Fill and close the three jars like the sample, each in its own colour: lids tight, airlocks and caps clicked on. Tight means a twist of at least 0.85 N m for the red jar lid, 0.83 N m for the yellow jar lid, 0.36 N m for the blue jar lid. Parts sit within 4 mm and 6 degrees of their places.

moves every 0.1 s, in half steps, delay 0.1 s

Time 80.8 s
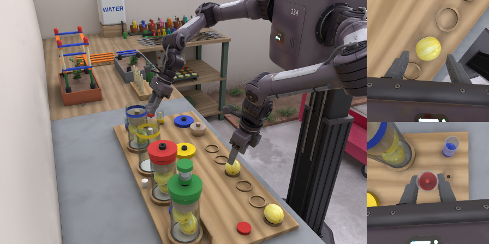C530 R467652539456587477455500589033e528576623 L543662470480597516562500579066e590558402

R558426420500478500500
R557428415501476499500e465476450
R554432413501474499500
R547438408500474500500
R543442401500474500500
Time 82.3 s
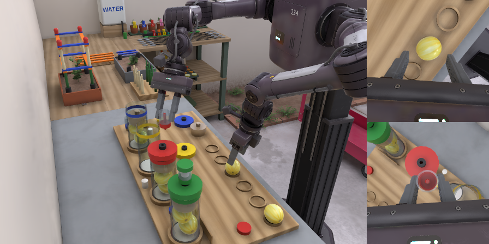C530 R485616452480587455409501542033e515560558 L543662470480597516562500579066e590558402

R493512453
R496518484
R499514501
hold
R501500504
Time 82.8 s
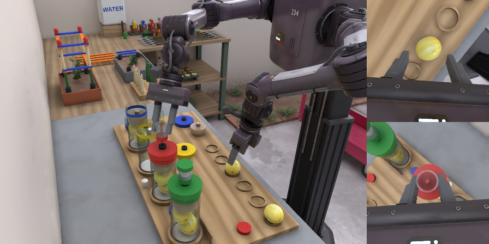C530 R484620442481587454408500540033e520559545 L543662470480597516562500578066e590558402

hold
hold
R503500503
R504504504
R504506504
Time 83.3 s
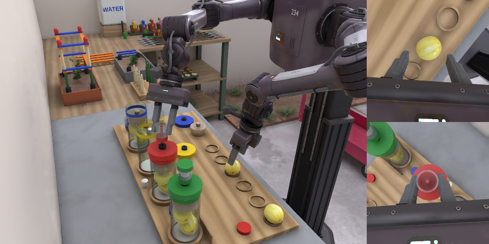C530 R484620442480587454408500540033e521560545 L543662470480597516562500579066e590558402

R501506504
R501504504
R503506503
R503510503
R503512503
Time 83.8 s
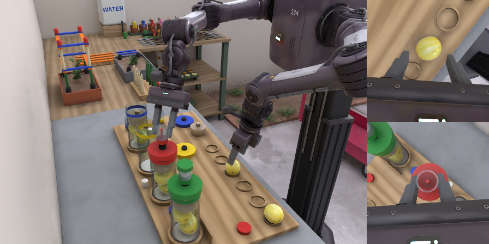C530 R484622442480587454408500540033e521561545 L543662470480597516562500579066e590558402

R503518503
R503524503
hold
hold
R501514504
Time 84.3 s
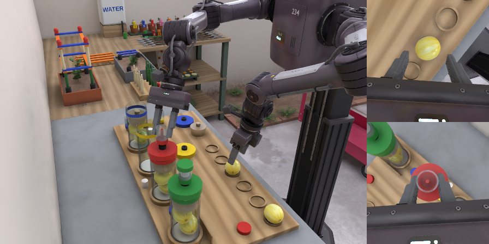C530 R484622442479586453408500540033e520562545 L543662470480597516562500578066e590558402

R501504504504500499500
R503496503
R503488503
hold
hold
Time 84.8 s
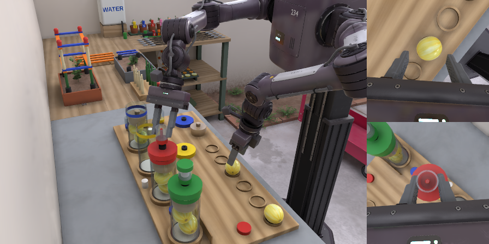C530 R484622442480587454408500540033e521560545 L543662470480597516562500579066e590558402

R503494506
hold
hold
hold
R503498506
R504498507
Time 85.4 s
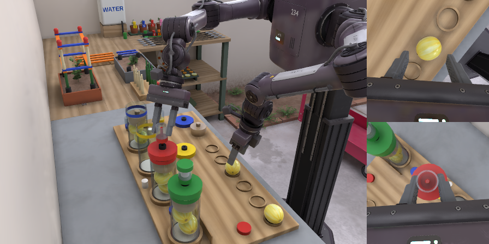C530 R484621442480587454408500540033e521560545 L543662470480597516562500579066e590558402

hold
hold
hold
R500502503
R500504503
